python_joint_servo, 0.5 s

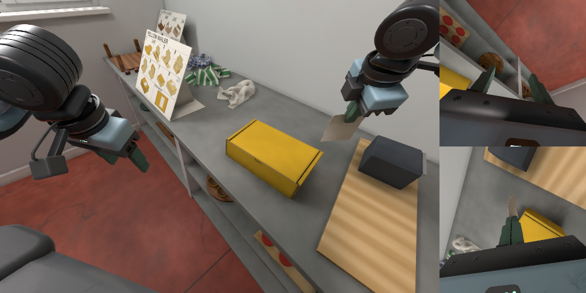R joints 142 30 -97 86 86 -90 -48, 633 -189 985, 33 -14 -93, -93 -23 -30, 0. L joints 133 68 -79 137 98 -97 70, 389 277 943, 18 0 -98, -1 100 0, 70. Torso joints 317. Base. Camera 221 23 1220, 68 19 -71, 27 -96 0
right.servo_j([2.485, 0.531, -1.690, 1.496, 1.500, -1.564, -0.837])
right.gripper.move(0.000)
left.servo_j([2.322, 1.192, -1.382, 2.395, 1.704, -1.698, 1.218])
left.gripper.move(0.070)
torso.move(0.317)
base.move(0.000, 0.000, 0.000)

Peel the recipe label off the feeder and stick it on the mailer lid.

right.servo_j([2.469, 0.230, -1.791, 1.673, 1.095, -1.621, 0.156])
